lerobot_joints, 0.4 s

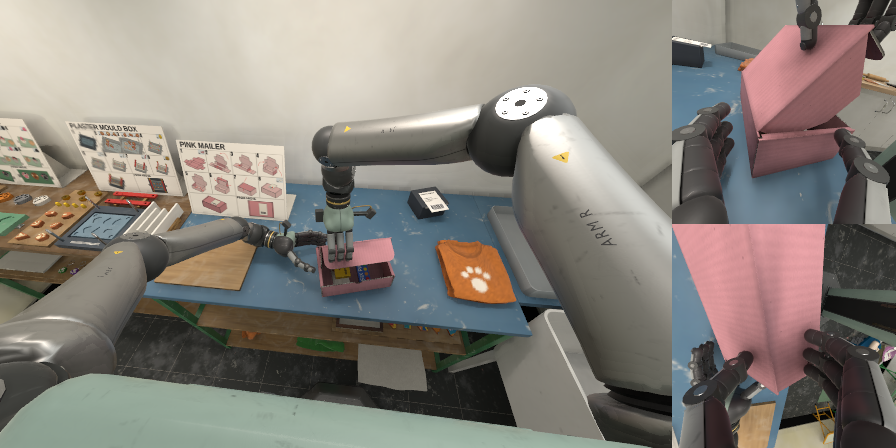R joints 105 -5 -119 74 -69 38 -27, 496 43 1009, -26 -3 -96, -93 -24 26, 57, tips 0 -46 146, 23 31 147, 0 30 146, -23 30 146. L joints 58 36 -96 53 -24 73 130, 549 118 896, -14 -98 -15, -98 12 17, 119, tips 0 69 145, 23 -68 147, 0 -68 147, -23 -68 147. Torso joints 816. Base. Head 6 49. Camera 133 11 1539, 65 7 -76, 10 -99 0
{"right_j1.pos": 105.3, "right_j2.pos": -5.2, "right_j3.pos": -119.2, "right_j4.pos": 73.7, "right_j5.pos": -69.4, "right_j6.pos": 37.5, "right_j7.pos": -26.7, "right_grip.pos": 45, "right_thumb_x.pos": 0.0, "right_thumb_y.pos": -45.5, "right_thumb_z.pos": 145.7, "right_index_x.pos": 23.0, "right_index_y.pos": 31.4, "right_index_z.pos": 146.8, "right_middle_x.pos": 0.0, "right_middle_y.pos": 29.5, "right_middle_z.pos": 146.4, "right_ring_x.pos": -23.0, "right_ring_y.pos": 30.4, "right_ring_z.pos": 146.5, "left_j1.pos": 57.8, "left_j2.pos": 35.7, "left_j3.pos": -96.4, "left_j4.pos": 52.7, "left_j5.pos": -24.3, "left_j6.pos": 73.4, "left_j7.pos": 130.0, "left_grip.pos": 95, "left_thumb_x.pos": 0.0, "left_thumb_y.pos": 69.0, "left_thumb_z.pos": 145.2, "left_index_x.pos": 23.0, "left_index_y.pos": -67.9, "left_index_z.pos": 147.0, "left_middle_x.pos": 0.0, "left_middle_y.pos": -67.9, "left_middle_z.pos": 146.9, "left_ring_x.pos": -23.0, "left_ring_y.pos": -68.0, "left_ring_z.pos": 146.5, "t1.pos": 815.6, "forward.pos": 0.0, "left.pos": 0.0, "turn_left.pos": 0.0, "pan.pos": 6.0, "tilt.pos": 48.9}

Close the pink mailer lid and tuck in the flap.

{"right_j1.pos": 105.3, "right_j2.pos": 0.2, "right_j3.pos": -117.3, "right_j4.pos": 86.7, "right_j5.pos": -62.8, "right_j6.pos": 21.3, "right_j7.pos": -17.5, "right_grip.pos": 37, "right_thumb_x.pos": 0.0, "right_thumb_y.pos": -40.2, "right_thumb_z.pos": 144.6, "right_index_x.pos": 23.0, "right_index_y.pos": 25.2, "right_index_z.pos": 145.8, "right_middle_x.pos": 0.0, "right_middle_y.pos": 23.4, "right_middle_z.pos": 145.4, "right_ring_x.pos": -23.0, "right_ring_y.pos": 25.3, "right_ring_z.pos": 145.5, "left_j1.pos": 57.8, "left_j2.pos": 35.5, "left_j3.pos": -96.5, "left_j4.pos": 52.3, "left_j5.pos": -24.3, "left_j6.pos": 73.6, "left_j7.pos": 130.0, "left_grip.pos": 95, "left_thumb_x.pos": 0.0, "left_thumb_y.pos": 69.3, "left_thumb_z.pos": 145.1, "left_index_x.pos": 23.0, "left_index_y.pos": -67.9, "left_index_z.pos": 147.0, "left_middle_x.pos": 0.0, "left_middle_y.pos": -68.1, "left_middle_z.pos": 146.9, "left_ring_x.pos": -23.0, "left_ring_y.pos": -68.1, "left_ring_z.pos": 146.4, "t1.pos": 816.0, "forward.pos": 0.0, "left.pos": 0.0, "turn_left.pos": 0.0, "pan.pos": 6.1, "tilt.pos": 48.9}
